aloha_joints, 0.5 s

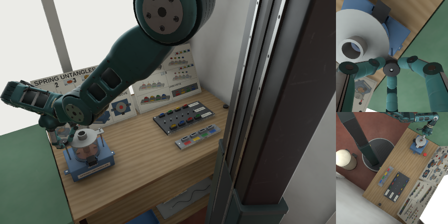R joints 24 37 52 -35 -111 -63, 473 -242 162, -1 0 -100, 84 54 -1, 26, tips 0 -22 152, 18 10 152, -19 11 152. Torso joints 824. Base. Camera 107 386 759, -3 -80 -60, -100 4 0
[0.420, 0.653, 0.916, -0.619, -1.933, -1.107, 0.18, 0.000, -0.022, 0.152, 0.018, 0.010, 0.152, -0.019, 0.011, 0.152, 0.824, 0.000, 0.000, 0.000]

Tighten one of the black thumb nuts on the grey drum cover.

[0.401, 0.457, 1.269, -0.688, -1.598, -1.786, 0.21, 0.000, -0.025, 0.152, 0.021, 0.011, 0.152, -0.020, 0.012, 0.152, 0.824, 0.000, 0.000, 0.000]
